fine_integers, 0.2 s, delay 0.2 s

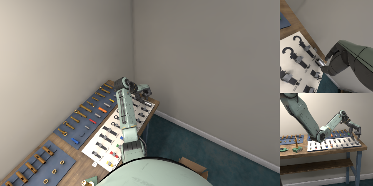R 658 138 64, -11 -42 -90, 97 -24 -1, 13, tips 19 34 149, 21 78 150, 8 53 90, -13 48 80. Base. Camera 105 22 790, 63 18 -76, 27 -96 0
65792,13824,6407,22245,17450,-5129,1272,1922,3375,14864,2058,7842,15013,838,5272,8959,-1342,4845,7966,0,0,0

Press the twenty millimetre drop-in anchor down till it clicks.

63881,12806,6102,23214,18320,-4933,1252,1935,3414,14867,2011,7810,15007,834,5290,8931,-1342,4851,7960,3,0,0
